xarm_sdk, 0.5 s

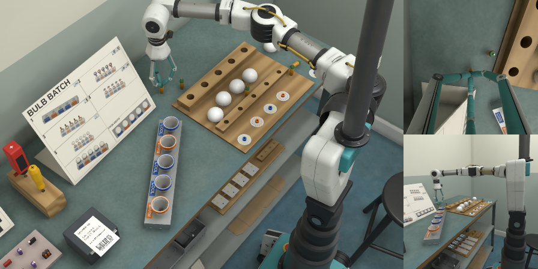R 735 -128 57, 0 0 -100, -92 40 0, 2, tips 0 -7 199, 7 4 199, -7 4 199. Base. Camera -160 900 1488, 35 -50 -79, -82 -57 0
arm.set_servo_cartesian([735.0, -127.8, 56.7, 179.7, 0.0, -113.7])
arm.set_gripper_position(11)
arm.move_thumb(0.0, -6.7, 199.0)
arm.move_index(7.1, 3.7, 199.4)
arm.move_middle(-7.1, 3.7, 199.4)
base.move(0.0, 0.0, 0.0)

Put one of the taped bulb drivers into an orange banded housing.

arm.set_servo_cartesian([704.4, -87.5, 132.1, 179.6, 0.0, -111.4])
arm.set_gripper_position(0)
arm.move_thumb(0.0, -1.8, 197.5)
arm.move_index(0.1, 0.4, 196.7)
arm.move_middle(-0.2, 0.3, 196.8)
